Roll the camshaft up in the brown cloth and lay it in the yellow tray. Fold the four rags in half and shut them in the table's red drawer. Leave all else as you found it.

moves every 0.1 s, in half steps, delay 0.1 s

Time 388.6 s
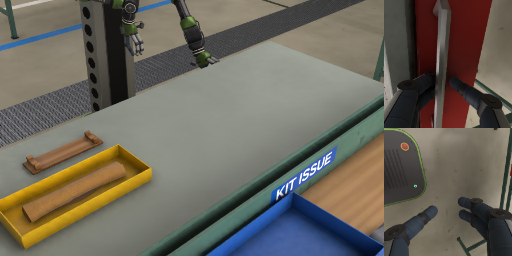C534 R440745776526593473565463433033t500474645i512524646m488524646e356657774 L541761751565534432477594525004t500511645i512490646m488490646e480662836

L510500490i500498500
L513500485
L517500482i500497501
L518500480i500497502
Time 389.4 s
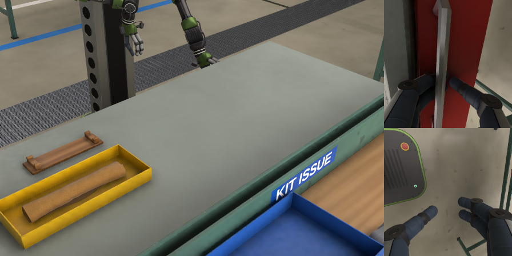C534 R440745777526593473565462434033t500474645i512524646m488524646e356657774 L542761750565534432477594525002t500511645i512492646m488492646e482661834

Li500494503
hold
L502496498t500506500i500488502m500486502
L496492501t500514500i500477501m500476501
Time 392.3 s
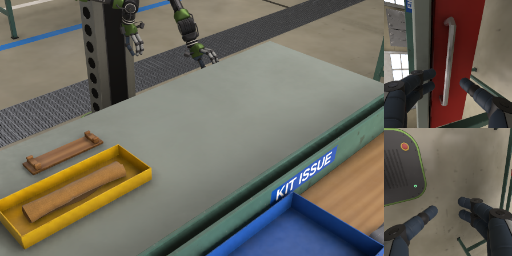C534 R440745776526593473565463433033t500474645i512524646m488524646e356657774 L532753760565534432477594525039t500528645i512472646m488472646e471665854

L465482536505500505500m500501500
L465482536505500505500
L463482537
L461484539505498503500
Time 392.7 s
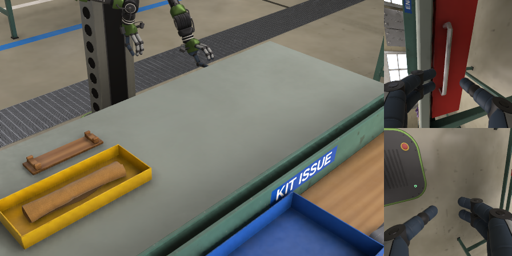C534 R440745776526593473565463433033t500474645i512524646m488524646e356657774 L526750766564538433474593528038t500528645i512473646m488473646e467665863

L461484539505498503500
L470486531503500503500
hold
hold
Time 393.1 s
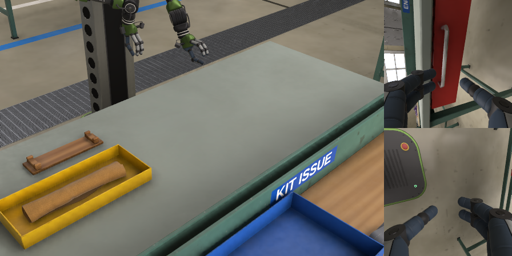C534 R440745777526593473565463433033t500474645i512524646m488524646e356657774 L520748772563541434472591529038t500528645i512473646m488473646e464664871

L498498500500500500500
hold
hold
hold
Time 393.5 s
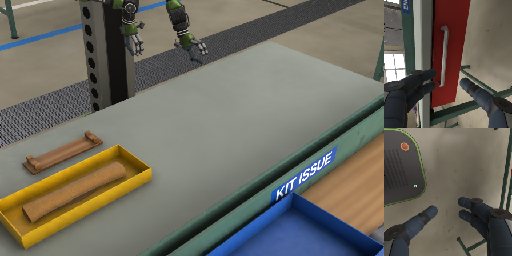C534 R440745776526593473565463433033t500474645i512524646m488524646e356657774 L520748772563541434472591530038t500528645i512473646m488473646e463663872

hold
hold
hold
hold
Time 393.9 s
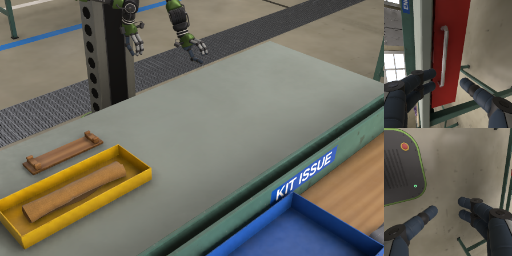C534 R440745777526593473565463433033t500474645i512524646m488524646e356657774 L520748772563541434472591530038t500528645i512473646m488473646e463663872

hold
hold
hold
hold
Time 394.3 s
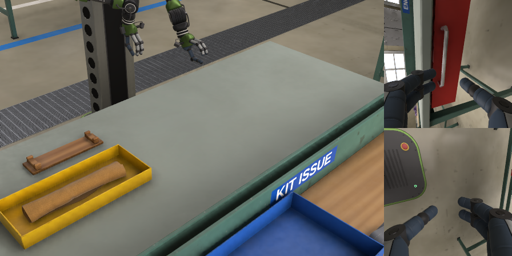C534 R440745776526593473565463433033t500474645i512524646m488524646e356657774 L520748772563541434472591530038t500528645i512473646m488473646e463663872

done
